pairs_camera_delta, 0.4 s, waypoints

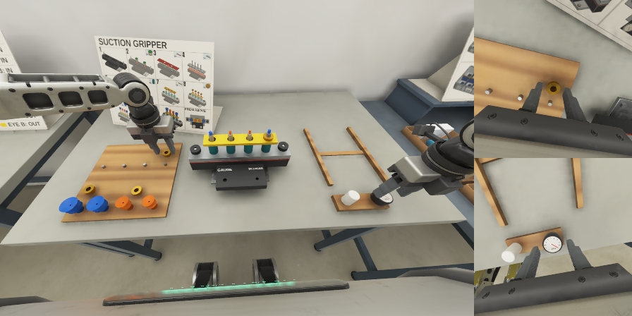R 390 85 399, 0 61 79, 100 -4 4, 53. L -240 -27 525, 0 61 79, 100 -4 3, 40. Base. Head -3 52. Camera 426, 0 -61 -79

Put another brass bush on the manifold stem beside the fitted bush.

R: position x=+0 y=+0 z=+0 | L: position x=+1 y=+4 z=+6 rotation rx=+0.1 ry=+0.0 rz=+0.0 | base forward=+0 left=+0 turn_left=+0.0 | head pan=+0.0 tilt=-0.1
